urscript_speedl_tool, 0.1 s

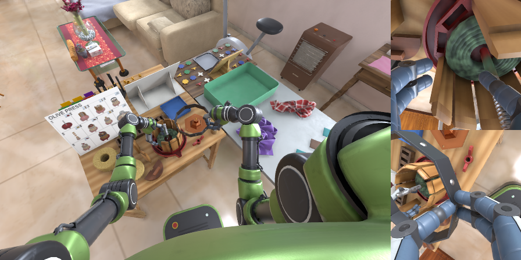R 69 655 424, -31 92 22, 85 37 -38, 0, tips 0 -7 145, 12 7 146, -12 7 146. L -217 849 452, 28 95 -14, 51 -2 86, 56, tips 0 37 146, 12 -36 146, -12 -36 147. Base. Camera 1757, 0 86 51, 100 0 0

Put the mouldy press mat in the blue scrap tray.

speedl(in_tool([0.000, 0.000, 0.000, 0.00, 0.00, 0.00]), a=5) # right
rq_move(255) # right
set_thumb([0.000, 0.000, 0.000]) # right
set_index([0.000, 0.000, 0.000]) # right
set_middle([0.000, 0.000, 0.000]) # right
speedl(in_tool([0.038, 0.016, 0.118, 0.00, 0.00, 0.00]), a=5) # left
rq_move(141) # left
set_thumb([0.000, 0.000, 0.000]) # left
set_index([0.000, 0.000, 0.000]) # left
set_middle([0.000, 0.000, 0.000]) # left
set_base([0.000, 0.000, 0.00])
